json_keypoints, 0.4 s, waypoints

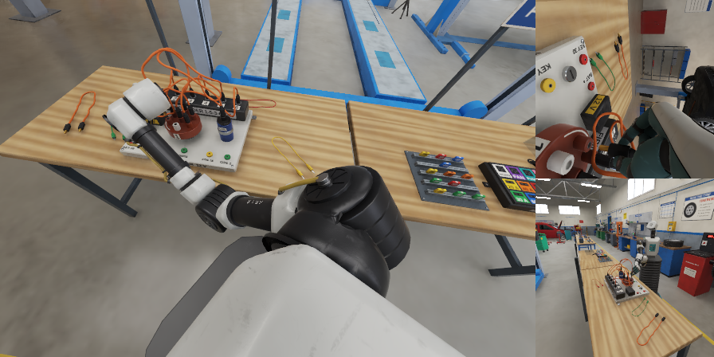R 672 -270 170, 38 -67 -64, 87 49 0, 3, tips 13 35 124, 16 59 125, 7 45 63, -10 43 56, -22 42 51. Base. Head -52 55. Camera 72 -60 580, 29 -45 -85, -79 -61 6
{"arm": {"points": [627.1, -189.8, 247.0, 662.4, -275.5, 170.0, 682.2, -264.4, 170.0], "thumb": [13.1, 34.6, 124.0], "index": [16.0, 59.1, 125.1], "middle": [6.8, 45.4, 63.0], "ring": [-10.4, 42.9, 56.1], "little": [-22.1, 41.9, 50.9]}, "base": [0.0, 0.0, 0.000], "head": [-0.913, 0.961]}

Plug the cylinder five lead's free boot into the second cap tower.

{"arm": {"points": [627.4, -191.5, 244.1, 663.8, -276.5, 167.1, 681.3, -266.7, 167.1], "thumb": [19.5, 70.5, 106.1], "index": [23.0, 25.1, 107.1], "middle": [6.8, 44.6, 63.5], "ring": [-10.7, 42.3, 55.9], "little": [-21.6, 41.5, 51.2]}}
